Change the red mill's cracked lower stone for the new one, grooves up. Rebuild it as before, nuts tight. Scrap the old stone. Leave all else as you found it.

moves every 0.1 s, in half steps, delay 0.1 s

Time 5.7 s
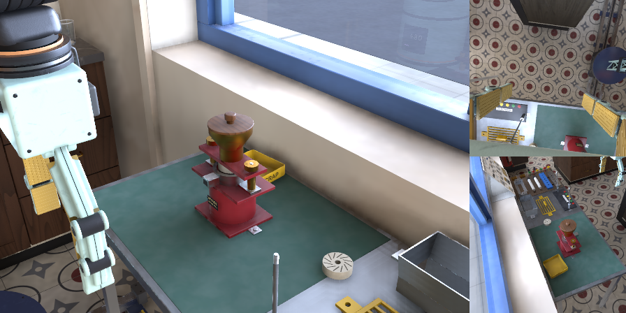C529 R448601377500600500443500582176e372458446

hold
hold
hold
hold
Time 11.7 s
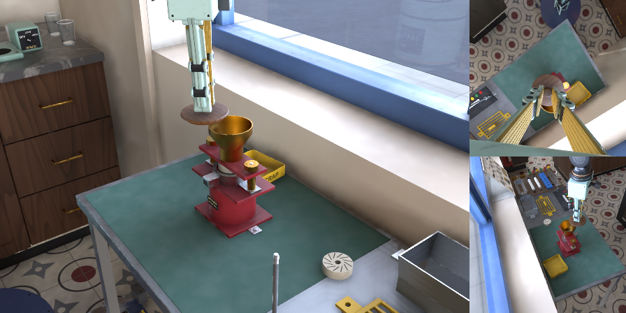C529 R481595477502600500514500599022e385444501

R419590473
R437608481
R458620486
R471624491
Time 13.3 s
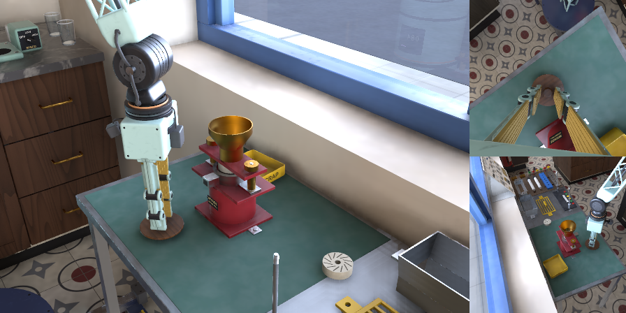C529 R458657470500600500514500599040e409467486

hold
R501482498
R501458498
R500426500500502500500
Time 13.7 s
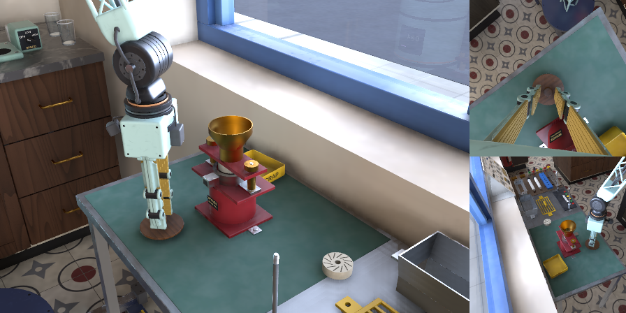C529 R458655470500600500514500599039e408466487

R499404502500508500540
R504386502500530500540
R507378504500552500540
R515378506501564503540
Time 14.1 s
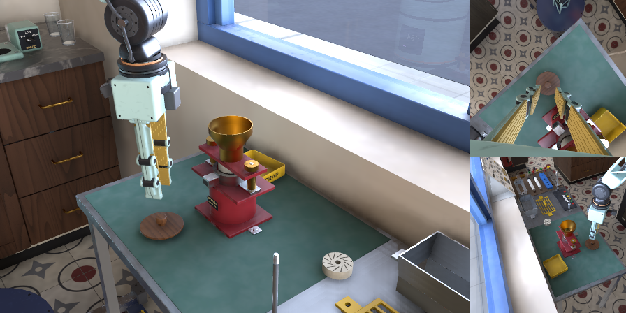C529 R459634470501600500529500596048e396454491

R523380508501566503540
R539384512501566503537
R554392518502566501500
R574410523502564501500
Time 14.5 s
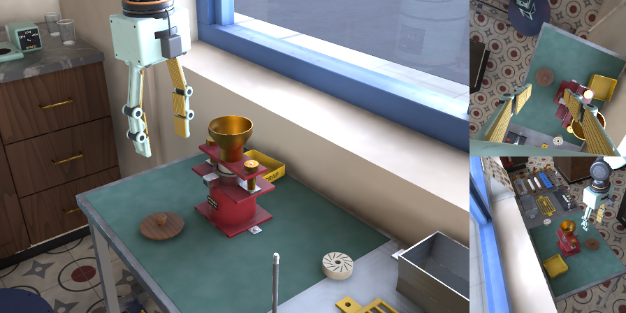C529 R465608472501600499570500571099e382444497

R590434527502564501500
R607468534502564501500
R610498536502562501500
R594526532501554498500
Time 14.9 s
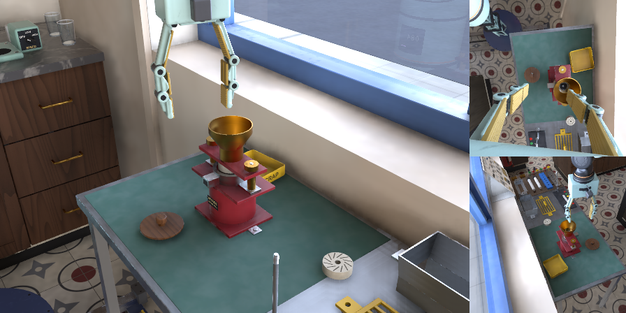C529 R484596478499600500595501531106e386445501

R572544524501544498500
R541552513500528496500
R518556505500514496500
R502550501
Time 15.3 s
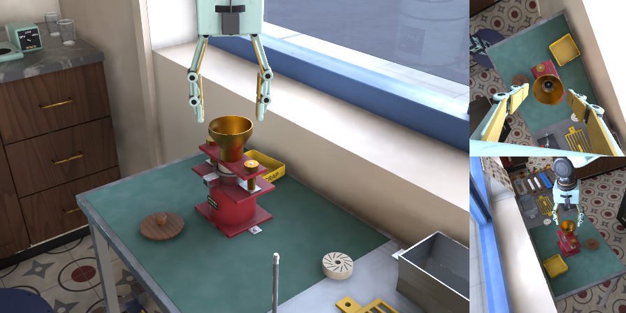C529 R497605482498600500600502504106e400455503

R500540500
R500528500
R498514499501500498460
R500504500501500498460
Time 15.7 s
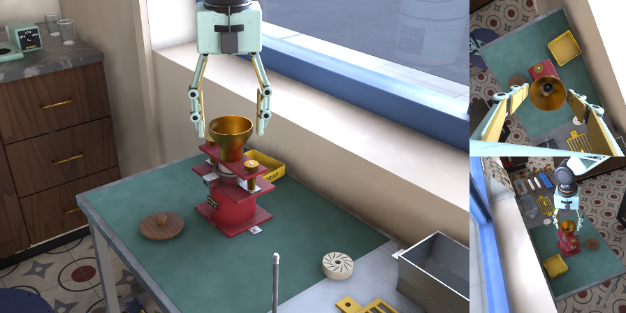C529 R497612483500600500600500503106e403458502

R500500500501500498460
R500500500500500500460
R500500500500500500490
R500500500500500500490
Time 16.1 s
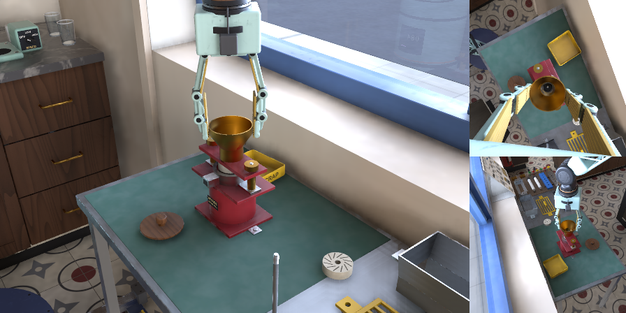C529 R497612482500600500600500503090e403458501

R500500500500500500490
hold
hold
hold
hold
